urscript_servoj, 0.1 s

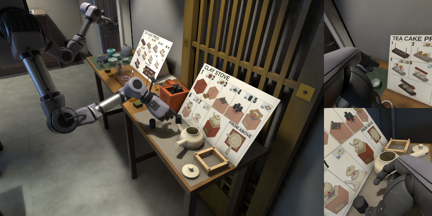R joints -7 32 103 -12 -70 128, 476 -534 81, 68 -1 -73, -14 -98 -12, 28, tips 15 16 125, 23 76 126, 5 43 74, -11 40 66, -27 37 60. L joints 39 -13 100 -22 -90 35, 645 210 295, 30 -24 -92, -82 -56 -12, 96, tips 15 12 123, 26 -105 124, 5 -106 125, -16 -106 122, -40 -102 103. Torso joints 778. Base. Camera -120 -1111 646, 57 62 -54, 73 -68 0
servoj([-0.1173, 0.5511, 1.7997, -0.2093, -1.2304, 2.2327]) # right
rq_move(179) # right
set_thumb([0.015, 0.016, 0.125]) # right
set_index([0.023, 0.076, 0.126]) # right
set_middle([0.005, 0.043, 0.074]) # right
set_ring([-0.011, 0.040, 0.066]) # right
set_little([-0.027, 0.037, 0.060]) # right
servoj([0.6857, -0.2343, 1.7372, -0.3761, -1.5783, 0.6037]) # left
rq_move(0) # left
set_thumb([0.015, 0.012, 0.123]) # left
set_index([0.026, -0.105, 0.124]) # left
set_middle([0.005, -0.106, 0.125]) # left
set_ring([-0.016, -0.106, 0.122]) # left
set_little([-0.040, -0.102, 0.103]) # left
set_torso([0.778])
set_base([0.000, 0.000, 0.0000])

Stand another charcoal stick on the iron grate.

servoj([-0.0799, 0.5216, 1.7536, -0.2259, -1.2111, 2.2094]) # right
set_middle([0.005, 0.044, 0.074]) # right
set_ring([-0.012, 0.041, 0.066]) # right
set_little([-0.027, 0.038, 0.059]) # right
servoj([0.6874, -0.2331, 1.7359, -0.3753, -1.5781, 0.6038]) # left
set_base([0.000, 0.000, -0.0002])
